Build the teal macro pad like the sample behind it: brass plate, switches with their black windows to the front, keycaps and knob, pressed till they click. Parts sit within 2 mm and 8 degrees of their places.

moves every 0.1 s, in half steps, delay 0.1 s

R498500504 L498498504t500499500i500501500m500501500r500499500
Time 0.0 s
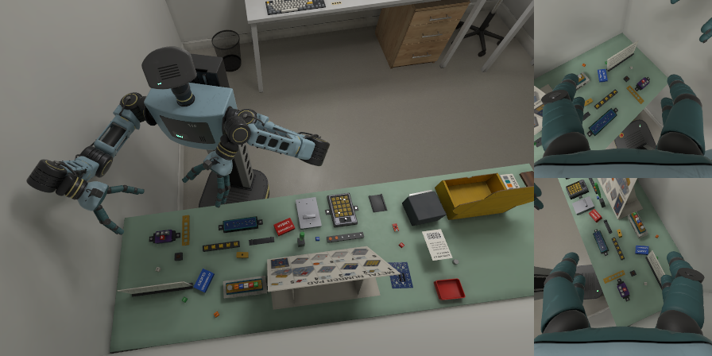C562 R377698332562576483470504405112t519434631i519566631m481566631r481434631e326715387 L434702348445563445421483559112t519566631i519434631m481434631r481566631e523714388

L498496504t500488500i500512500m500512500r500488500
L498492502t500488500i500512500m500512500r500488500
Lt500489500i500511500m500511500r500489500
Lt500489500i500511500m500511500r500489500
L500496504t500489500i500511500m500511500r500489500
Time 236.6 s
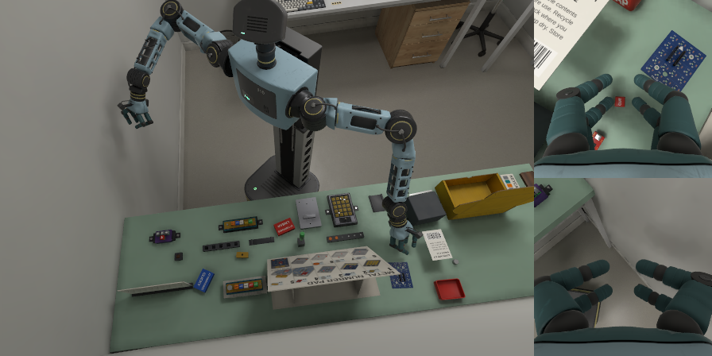C562 R335751451467582453417499556028t519478609i519522609m481522609r481478609e390684541 L618799322536579451422498438027t519522631i519478631m481478631r481521631e591694394

hold
hold
L504500502502502496500
L508502504502506494500
L508502506
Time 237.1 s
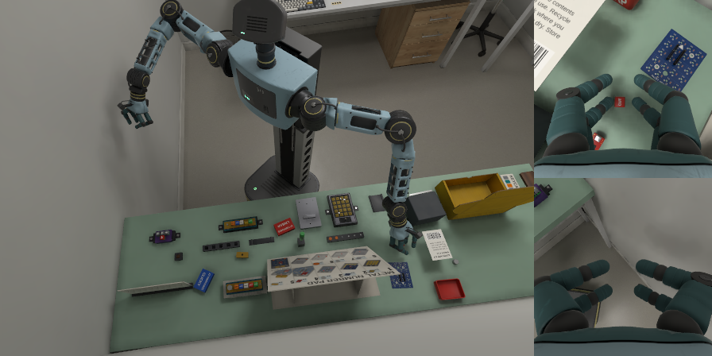C562 R335751452467582453417499556028t519478609i519522609m481522609r481478609e390684541 L618799322537579451421499439027t519522631i519478631m481478631r481521631e591694394

L504504504
hold
L500504502
L500504500
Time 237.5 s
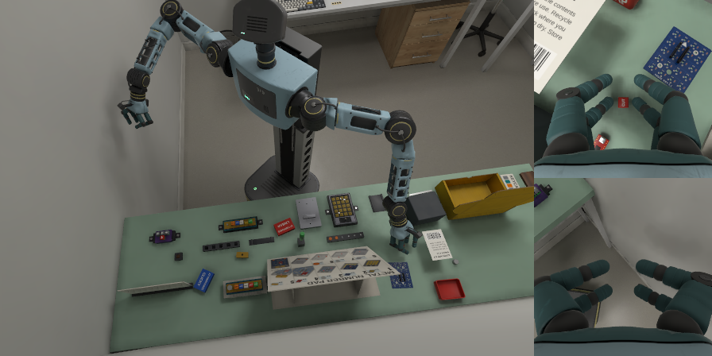C562 R335751452467582453417499556028t519478609i519522609m481522609r481478609e390684541 L618799322537579451420500440027t519522631i519478631m481478631r481521631e591694394

L500506500
hold
hold
L500502502
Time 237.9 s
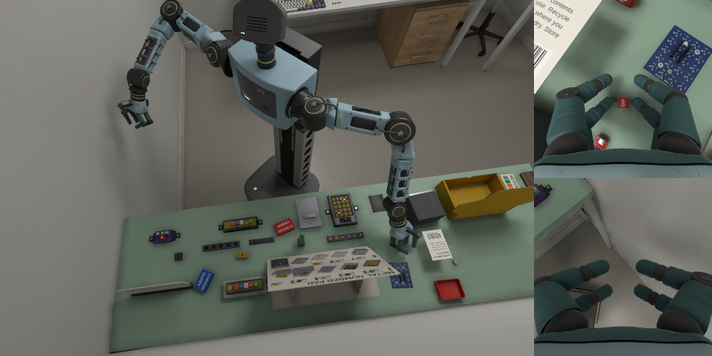C562 R335751452467582453417499556028t519478609i519522609m481522609r481478609e390684541 L618800322537579451420500440027t519522631i519478631m481478631r481521631e591695394

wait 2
Lt500496500i500505500m500505500r500496500
hold
Lt500496500i500505500r500495500
Lt500496500i500505500m500505500r500495500
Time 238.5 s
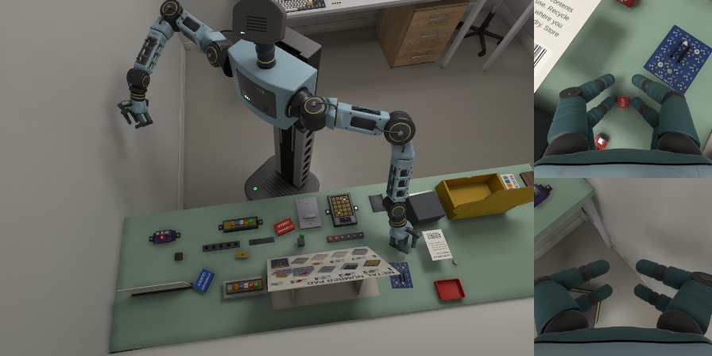C562 R335751452467582453417499556028t519478609i519522609m481522609r481478609e390684541 L618800322537579451420500440019t519518631i519483631m481482631r481519631e591695394

Lt500496500i500505500m500505500r500495500
Lt500496500i500505500m500505500r500495500
Lt500496500i500505500m500505500r500495500
Lt500496500i500505500m500505500r500495500
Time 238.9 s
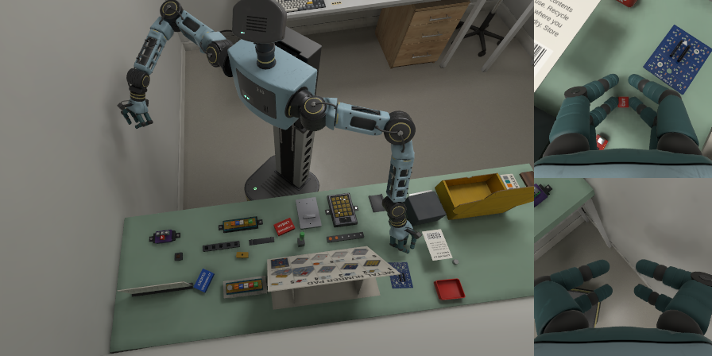C562 R335751452467582453417499556028t519478609i519522609m481522609r481478609e390684541 L618800322537579451420500440009t519513631i519488631m481487631r481516631e591695394

Lt500496500i500505500m500500499r500499500
Lt500495500i500505500m500499499
Lt500495500i500505500
Lt500495500
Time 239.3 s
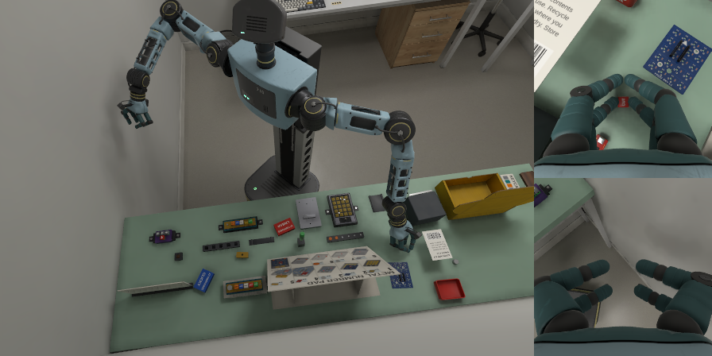C562 R335751452467582453417499556028t519478609i519522609m481522609r481478609e390684541 L618800322537579450420500440000t519507631i519494632m481486631r481516631e591695394

Lt500499499i500503498m500503499r500496498
Lt500498498i500505497m500505498r500493498
hold
Lt500497499i500505498m500506499
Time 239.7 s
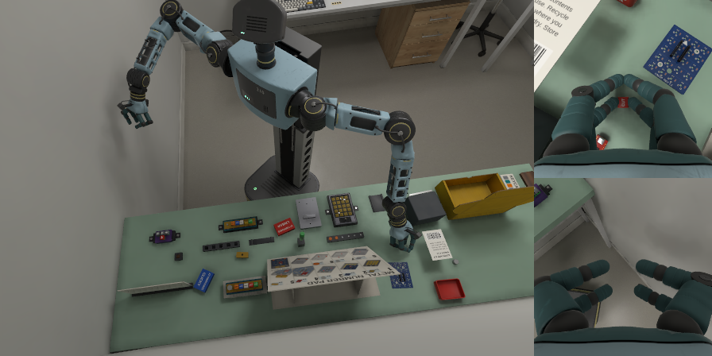C562 R335751452467582453417499556028t519478609i519522609m481522609r481478609e390684541 L618800322537579451420500440000t519507630i519495631m481487630r481514631e591695394

Lr500494498
hold
Li500505498
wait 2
L502490500
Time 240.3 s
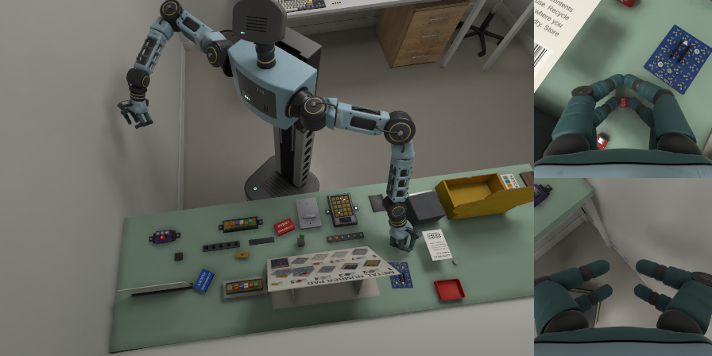C562 R335751452467582453417499556028t519478609i519522609m481522609r481478609e390684541 L618800322537579451420500440000t519507631i519494631m481487631r481514631e591695394

L502474500502500500500
L496450504506494502500
L484430509512488504500m500505498e488424488
L457422520518480507500t500498499e482408489
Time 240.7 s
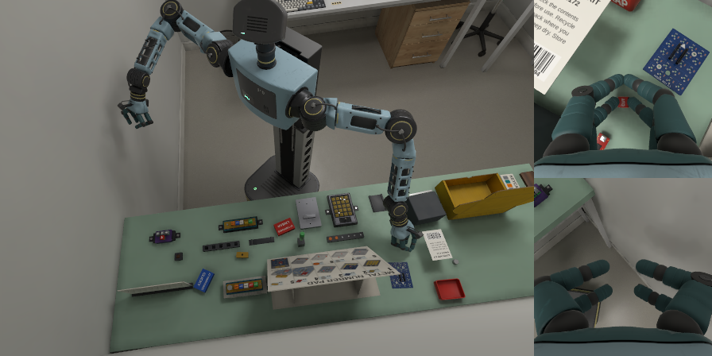C562 R335751451467582453417499556028t519478609i519522609m481522609r481478609e390684541 L618795323537580453421501439000t519507631i519494631m481487631r481514631e590688393

L433422530524476509500e476406489
L408440541528474511500i500504498e478426491
L394460550532476513500e482446493
L386480554531478515500
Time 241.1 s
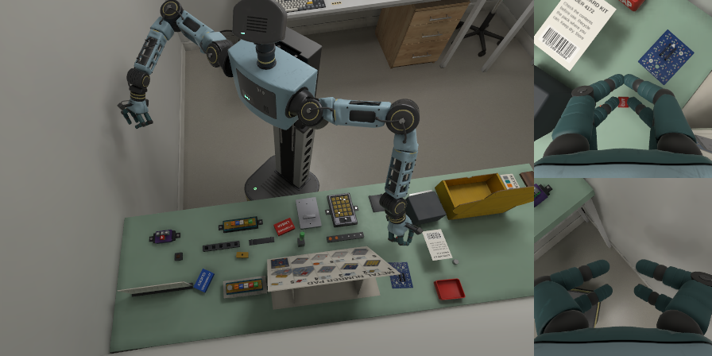C562 R335751452467582453418499557028t519478609i519522609m481522609r481478609e390684541 L605783329538588471431506428000t519507631i519495631m481487631r481514631e587675392

L382492556531484517500
L380498554529492519500
L380500552527500521500
L380500548523514521500e498500498
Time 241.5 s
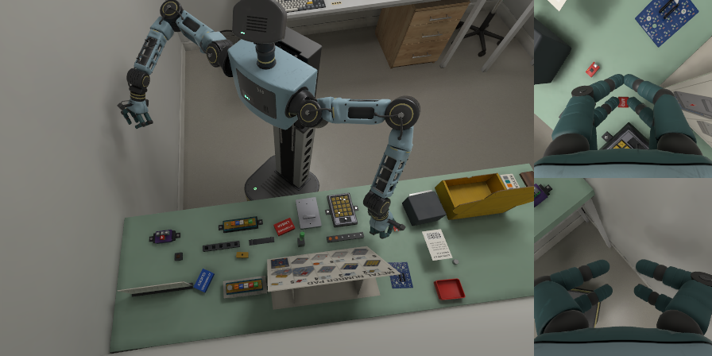C562 R335751452467582453418499557028t519478609i519522609m481522609r481478609e390684541 L589782336532594486434511425000t519507631i519494631m481487631r481514631e586672391

L378500546519530521500t500498499e500500502
L378500542515546523500e502498506
L380500540513560523500e500500502
L385500536511568522500
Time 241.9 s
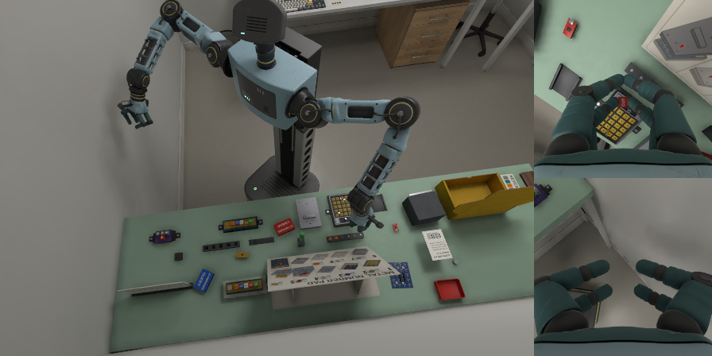C562 R335751452467582453418499557028t519478609i519522609m481522609r481478609e390684541 L569782344520598492422511439000t519507631i519495631m481487631r481514631e586672391

L389500534509574520500
L389500532511576520500
L387500530513576519500
L383500530518574513500
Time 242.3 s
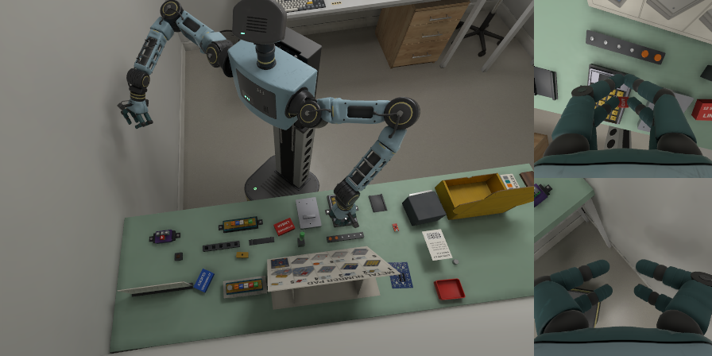C562 R335751452467582453417499557028t519478609i519522609m481522609r481478609e390684541 L548782349504600493402503481000t519507631i519495631m481487631r481514631e585673389

L381500528522570509500
L375500523522564503500
L373500519518560499500
L371500513512556498500
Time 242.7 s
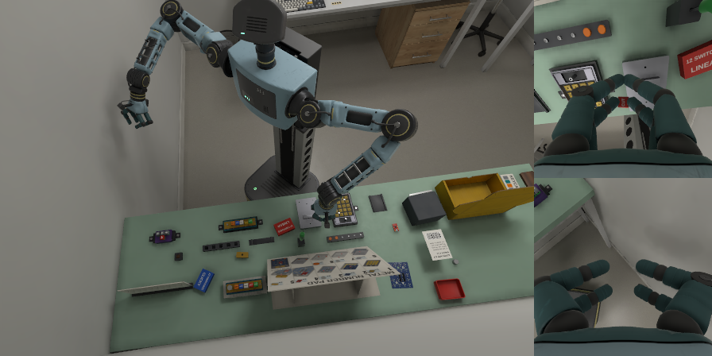C562 R335751452467582453418499557028t519478609i519522609m481522609r481478609e390684541 L530783353501600503401501515000t519507631i519495631m481487631r481514631e581681377

L372500507504554498500t500499499
L370500503494554502500
L370500501486554507500i500503498
L372500499477554515500
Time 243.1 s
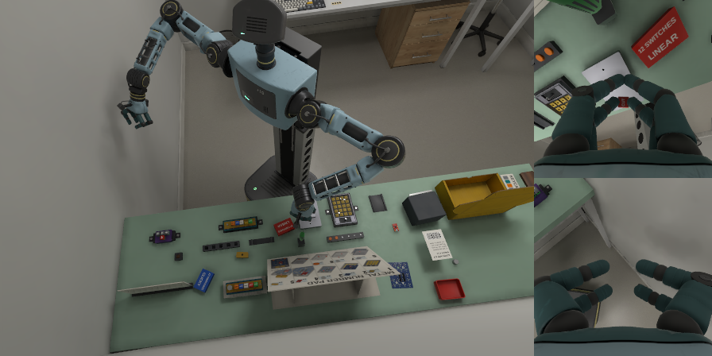C562 R335751451467582453418499557028t519478609i519522609m481522609r481478609e390684541 L509783354504600504411501545000t519508630i519495630m481487631r481514631e573695364

L374498497471556523500
L378498495469558529500
L382500496469560535500
L386500496471560539500
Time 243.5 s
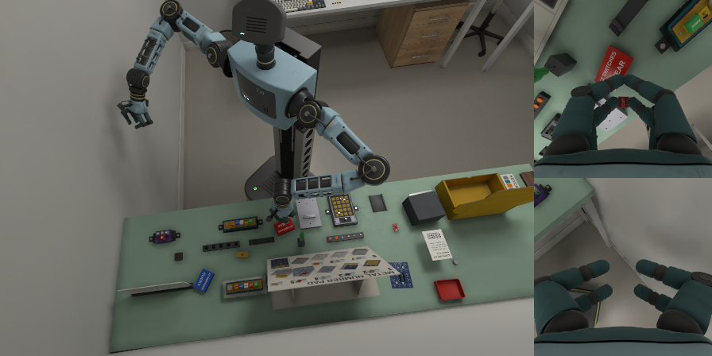C562 R335751452467582453418499557028t519478609i519522609m481522609r481478609e390684541 L488783353491599490429501570000t519508630i519495630m481487631r481514631e565705358

L390502498472562543500e474520487
L390502498476562545500e478518489
L392504500478562547500
L394512500484558545500t500498499i500504499
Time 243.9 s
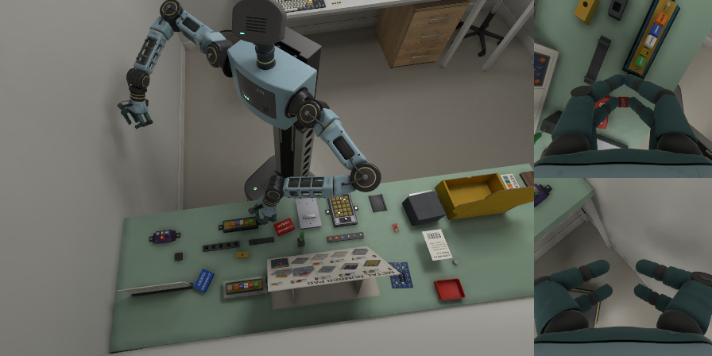C562 R335751452467582453418499557028t519478609i519522609m481522609r481478609e390684541 L466783352461591484461500592000t519508630i519495630m481487631r481514631e560709356

L404520500486554544500
L428530501491540534500t500498500
L458534500495526522500
L482528501
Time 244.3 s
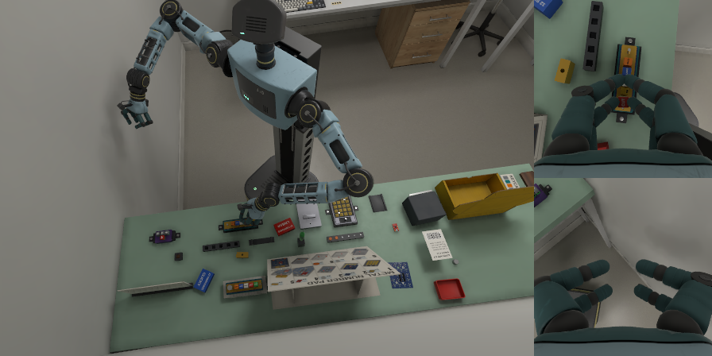C562 R335751452467582453418499557028t519478609i519522609m481522609r481478609e390684541 L453786352442581490484500599000t519508630i519495630m481487631r481514631e556714354

hold
hold
L502500500500500502500
hold
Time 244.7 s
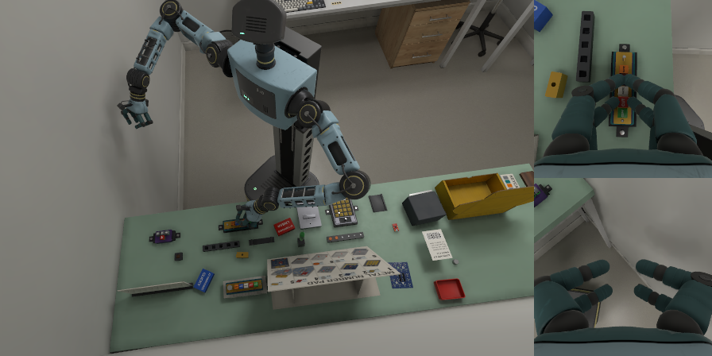C562 R335751452467582453417499556028t519478609i519522609m481522609r481478609e390684541 L451789352439579492487500599000t519508631i519495631m481487631r481514631e555715354

hold
hold
L504506500
L504510500
L502512500
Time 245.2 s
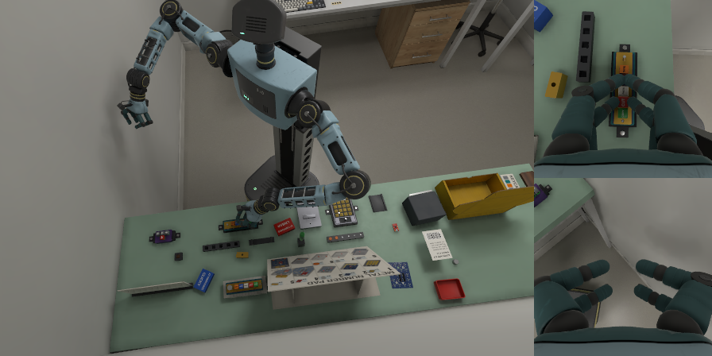C562 R335751452467582453417499556028t519478609i519522609m481522609r481478609e390684541 L451790352439579492487500599000t519508631i519495631m481487631r481514631e555716355

L502510500
L502510500
L502510500
L502508500
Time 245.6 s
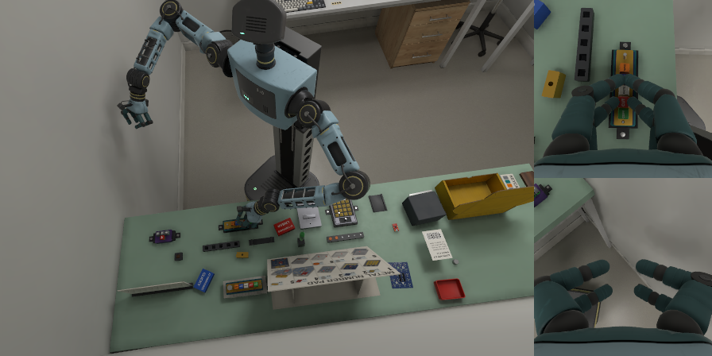C562 R335751452467582453417499556028t519478609i519522609m481522609r481478609e390684541 L451792352439579492487500599000t519508631i519495631m481487631r481514631e555716355

hold
hold
hold
L502502500t500499499i500502499m500503499r500495499
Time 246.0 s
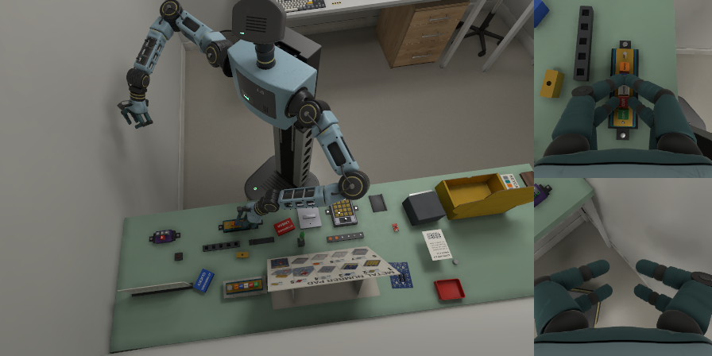C562 R335751452467582453417499556028t519478609i519522609m481522609r481478609e390684541 L451792352439579492487500599000t519508631i519495631m481488631r481514631e555717355

L502504500t500505500i500495500m500499500r500499500
L502500500t500510500i500487500m500495500r500503500
L502492500t500511501i500486501m500493501r500505500
L502486500m500494500
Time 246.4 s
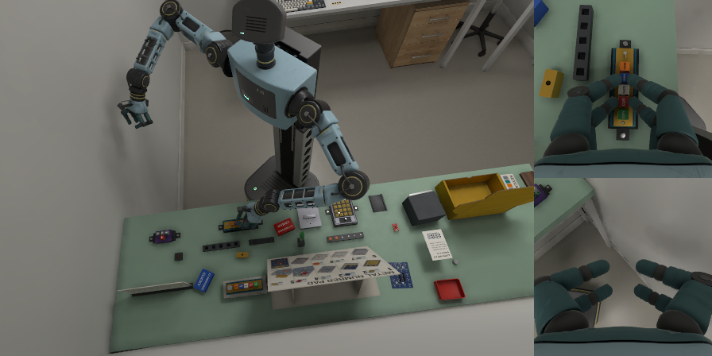C562 R335751452467582453417499556028t519478609i519522609m481522609r481478609e390684541 L451792352439579492487500599018t519518631i519483631m481483631r481518631e555717355

L500482502
Lt500501500i500498500m500499500
hold
L502496502
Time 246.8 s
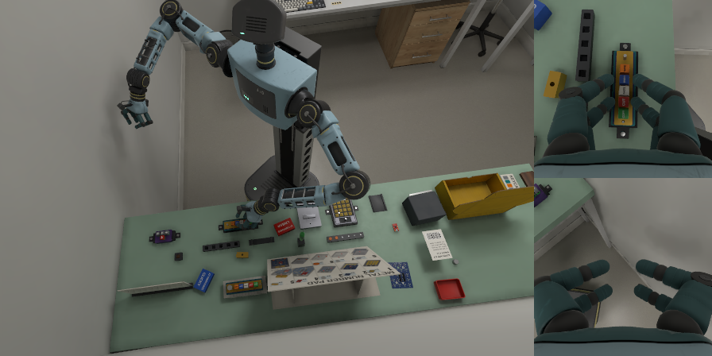C562 R335751452467582453417499556028t519478609i519522609m481522609r481478609e390684541 L451790352439579492487500599023t519520631i519480631m481481631r481520631e555716355

hold
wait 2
Lt500495500i500506500m500505500r500494500
hold
Lt500495500m500505500
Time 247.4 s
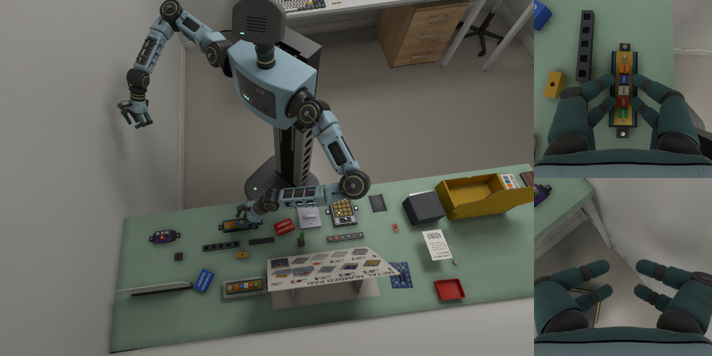C562 R335751452467582453417499556028t519478609i519522609m481522609r481478609e390684541 L451790352439579492487500599015t519516631i519485631m481484631r481515631e555716355

Lt500494500i500506500m500505500r500494500
Lt500495500i500506500m500505500r500494500
Lt500494500i500506500m500505500r500494500
Lt500494500i500506500m500505500r500494500
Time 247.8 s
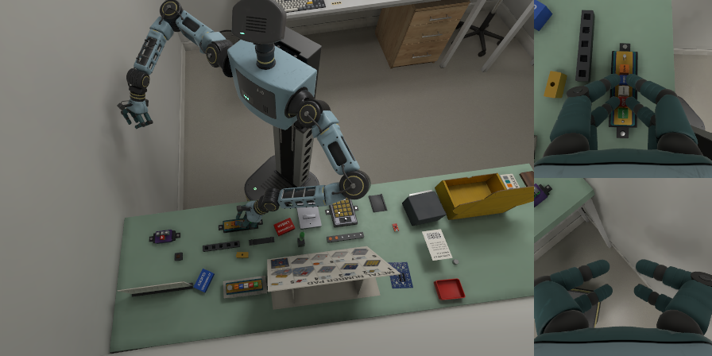C562 R335751452467582453417499556028t519478609i519522609m481522609r481478609e390684541 L451790352439579492487500599002t519509631i519491631m481490631r481509631e555716355

Lt500494500i500506500m500505500r500494500
L502502500t500498500i500502500r500498500
L500506500t500496498i500506497m500506497r500494497
L500510500m500505497
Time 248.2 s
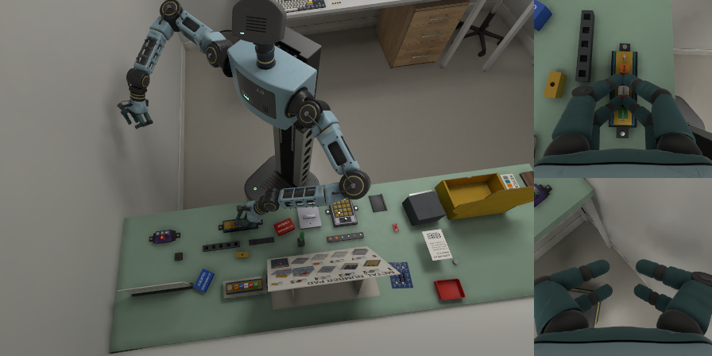C562 R335751452467582453417499556028t519478609i519522609m481522609r481478609e390684541 L451790352439579493487500599000t519506632i519493632m481493631r481507632e555716355

L500514500r500494497
L500518500
L500522498
L500524498
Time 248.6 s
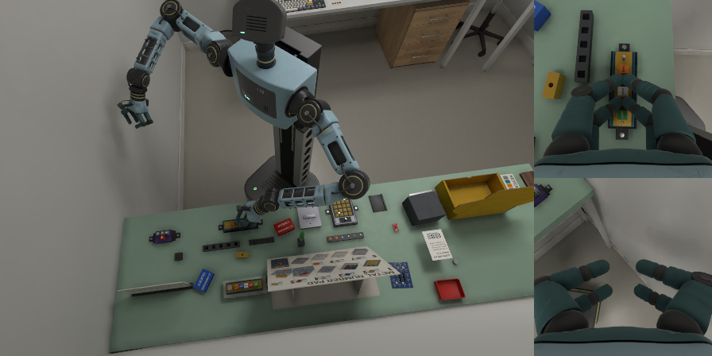C562 R335751452467582453417499556028t519478609i519522609m481522609r481478609e390684541 L451791352439579492487500599000t519506631i519493631m481492631r481507631e554717355

L500524498
L500528498t500498499i500505498
L498532496
L498534496
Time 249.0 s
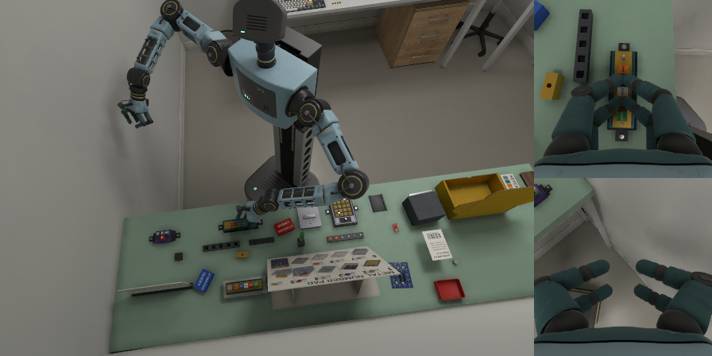C562 R335751452467582453417499556028t519478609i519522609m481522609r481478609e390684541 L451791353439579492487500599000t519506631i519493631m481491630r481507630e554717354

Lm500506499
L500502494
Li500504498
hold
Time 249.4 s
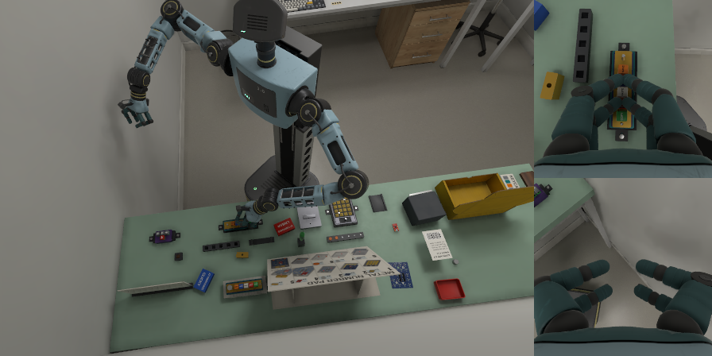C562 R335751452467582453417499557028t519478609i519522609m481522609r481478609e390684541 L451791352440579492487500599000t519506631i519493631m481492630r481507631e554717354

hold
hold
hold
L498486498t500499499i500503498m500504499r500494498
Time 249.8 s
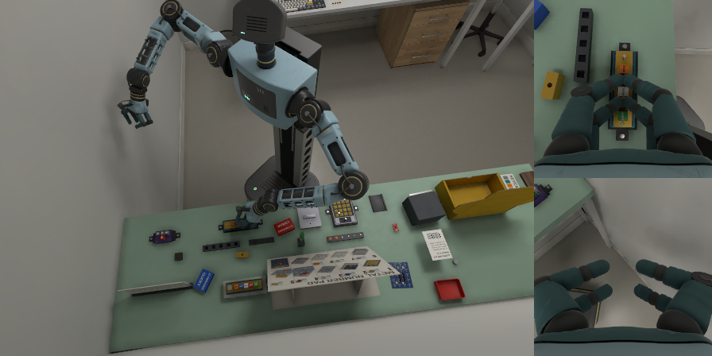C562 R335751452467582453417499556028t519478609i519522609m481522609r481478609e390684541 L451791352439579493487499599000t519506631i519493631m481493631r481508631e554717354

L504468498498500500500t500505500i500496500m500497500r500501500
L534452497498492490500t500514500i500487500m500489500r500510500
L574448497499482478500t500516500i500484500m500485500r500515500
L610454498501470464500i500487500r500513500
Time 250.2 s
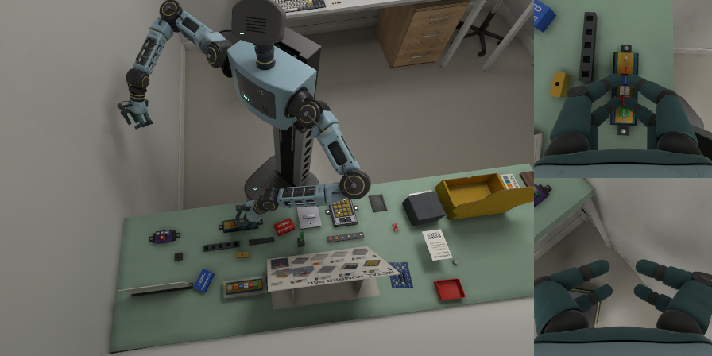C562 R335751451467582453417499556028t519478609i519522609m481522609r481478609e390684541 L455785351443582490484501599018t519518631i519484631m481485631r481515631e558713355

L632464499506464454500r500508500
L640474501512456448500
L642478503520452449500m500498500
L640480507528446453500t500499500i500501500
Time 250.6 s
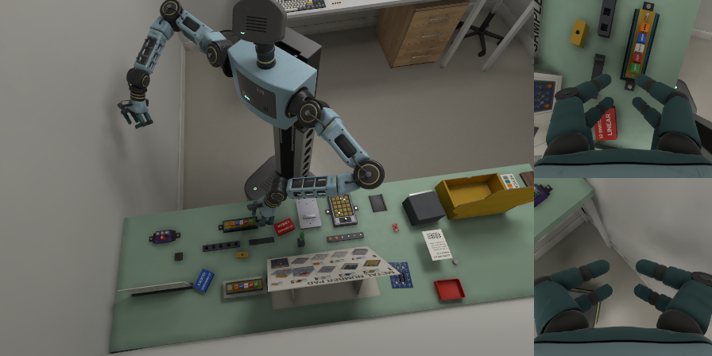C562 R335751452467582453417499556028t519478609i519522609m481522609r481478609e390684541 L479780351472595486459502591031t519523631i519477631m481478631r481522631e566703358

L638482509536442459500i500501500
L636482511537436465500
L634482511537432471500
L632484509533428475500
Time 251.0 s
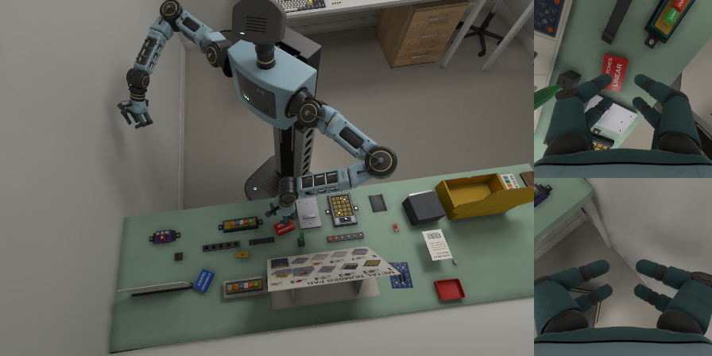C562 R335751452467582453417499556028t519478609i519522609m481522609r481478609e390684541 L501777353493600499430496571029t519522631i519478631m481477631r481522631e574694365

L628484509527426479500
L622484503517424481500e540442562
L614486496509422484500e538444565
L605486484498420492500e531448569
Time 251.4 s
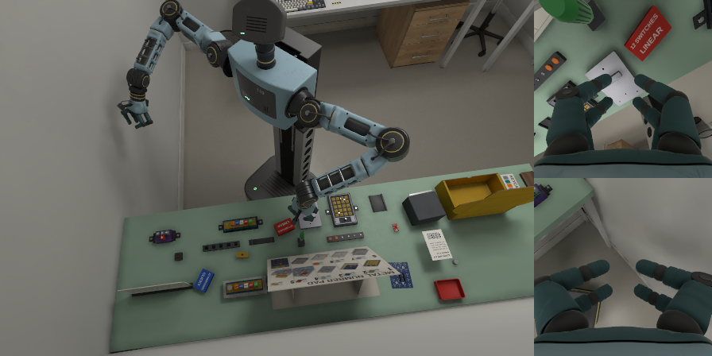C562 R335751452467582453417499556028t519478609i519522609m481522609r481478609e390684541 L519775354500600507409497541029t519522631i519478631m481477631r481522631e581683375

L595488473490420498500e529450571
L589488461482422501500
L586490451476424501500
L586490447468426497500
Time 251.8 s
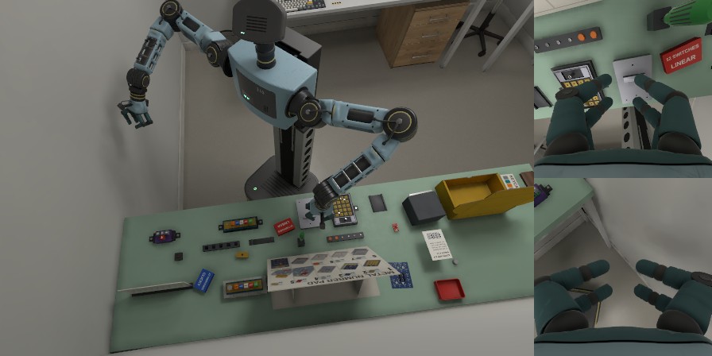C562 R335751452467582453417499556028t519478609i519522609m481522609r481478609e390684541 L535773347499600498400499492029t519522631i519478631m481477631r481522631e585676386

L586490447462430493500
L588490453458434486500e508480542
L586490459459438482500
L577490467463448483500
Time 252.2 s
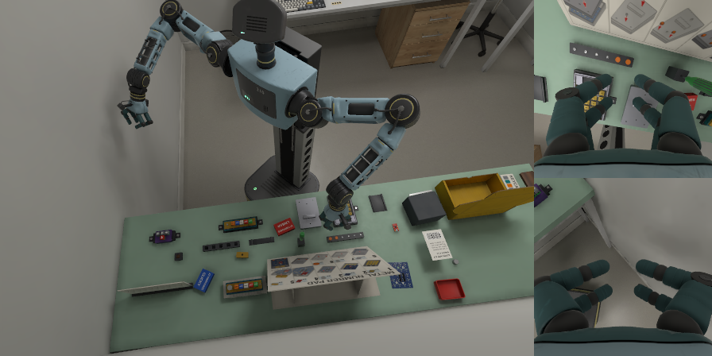C562 R335751452467582453417499556028t519478609i519522609m481522609r481478609e390684541 L550772339511597478410500456029t519522631i519478631m481477631r481522631e586672393

L563492476469460483500
L541494485480476487500
L520496493
L508498498496496496500
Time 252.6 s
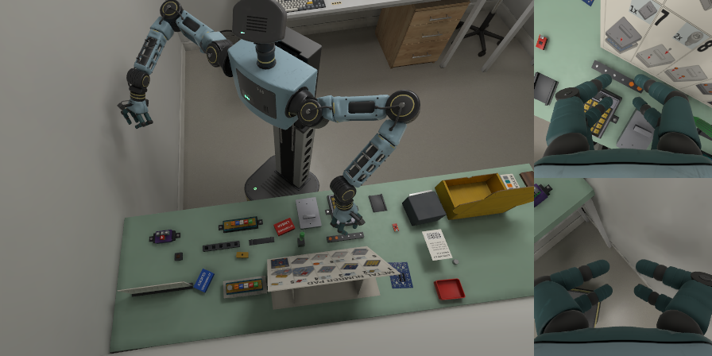C562 R335751452467582453417499556028t519478609i519522609m481522609r481478609e390684541 L556771336520593469417500444029t519522631i519478631m481477631r481522631e587671395

hold
hold
hold
B499504503
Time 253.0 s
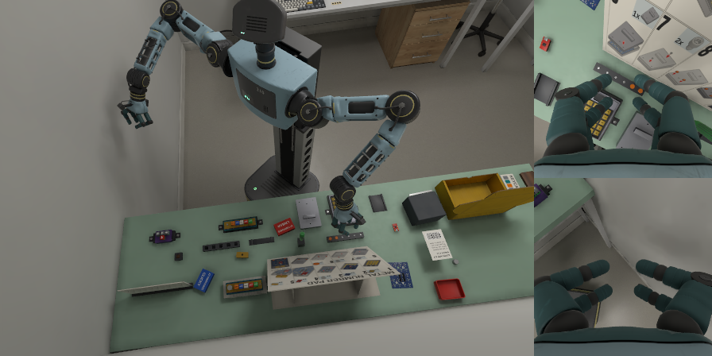C562 R335751452467582453417499556028t519478609i519522609m481522609r481478609e390684541 L556771336521593469417500444029t519522631i519478631m481477631r481522631e587671395

B494514513
B488528526
L510504496500500502500 B482541538
B479549544
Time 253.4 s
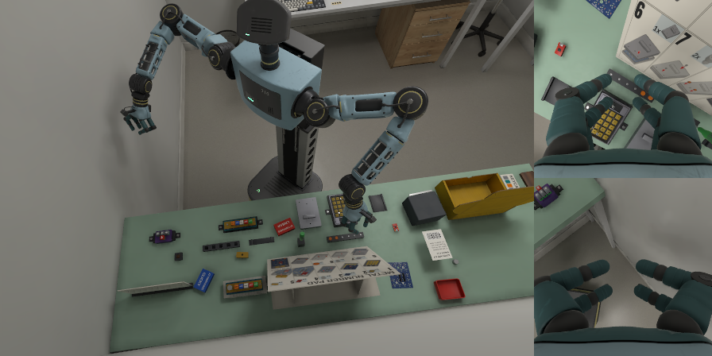C562 R346752437471582451414500551028t519478609i519522609m481522609r481478609e396684530 L574770337524593470421500438029t519522631i519478631m481477631r481522631e602671397

B478550545
L502500502 B480545541
B484535533
B490521520
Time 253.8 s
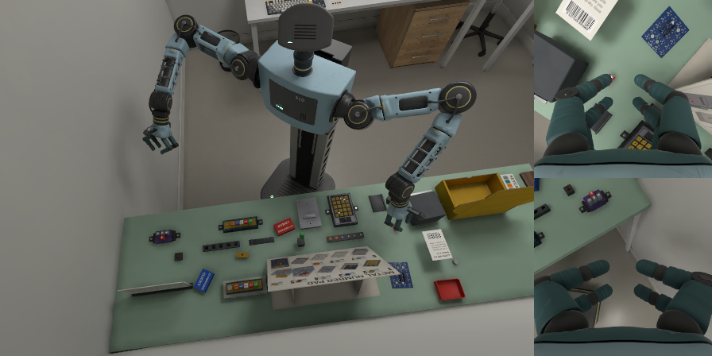C562 R375750411476582448408499539028t519478609i519522609m481522609r481478609e409684511 L614772341526593474430500429029t519522631i519478631m481477631r481522631e629671404

hold
hold
hold
hold
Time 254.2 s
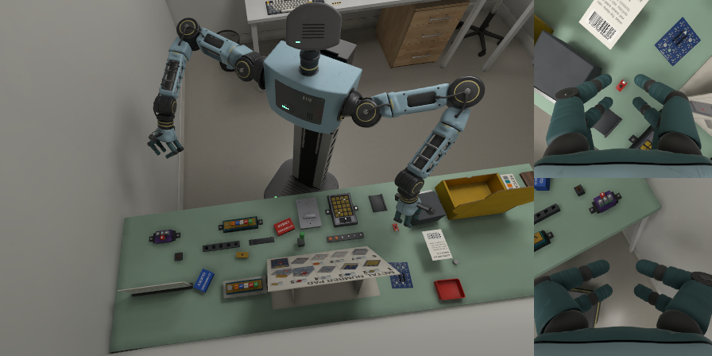C562 R373752411477582447408500539028t519478609i519522609m481522609r481478609e410684509 L613770342527593474430500428029t519522631i519478631m481477631r481522631e632671405

hold
hold
hold
hold
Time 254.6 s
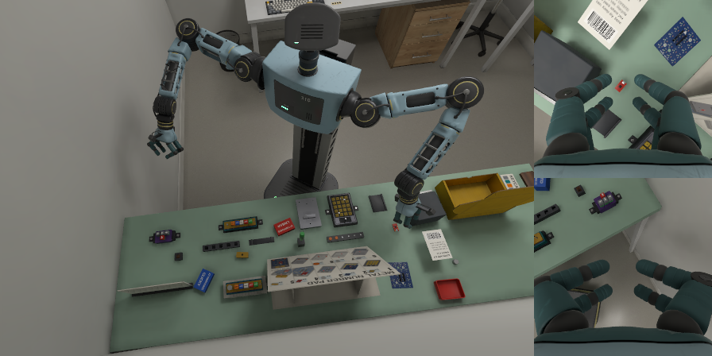C562 R375751410477582447408499539028t519478609i519522609m481522609r481478609e410684509 L614771341527593474430500428029t519522631i519478631m481477631r481522631e632671405

hold
L514500491500498500500
L537502475500496500500
L566504456500492500500
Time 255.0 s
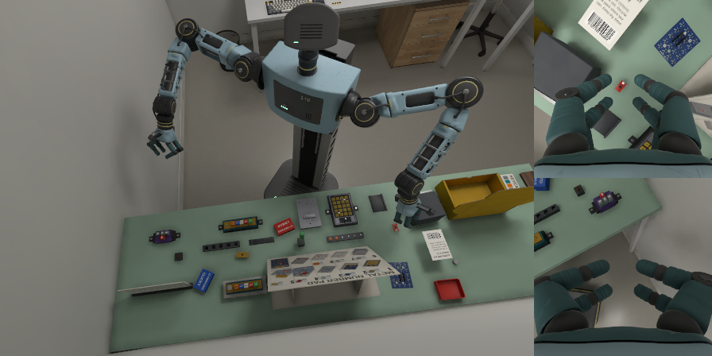C562 R374751411477582447408499539028t519478609i519522609m481522609r481478609e410684509 L617771339527593474431500427029t519522631i519478631m481477631r481522631e632672405

L588504441500488500500
L605506428500484500500
L615506420500480500500e503530460
L621504414500478500500e504538454
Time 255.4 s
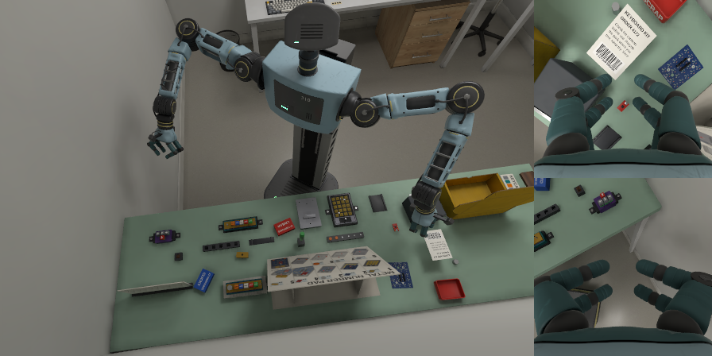C562 R374751411477582447408499539028t519478609i519522609m481522609r481478609e410684509 L634772328529593478438500422029t519522631i519478631m481477631r481522631e632674400

L623504414498476500500e502544450
L623508414498476500500
L621514416498476500500
L617532418498478500500
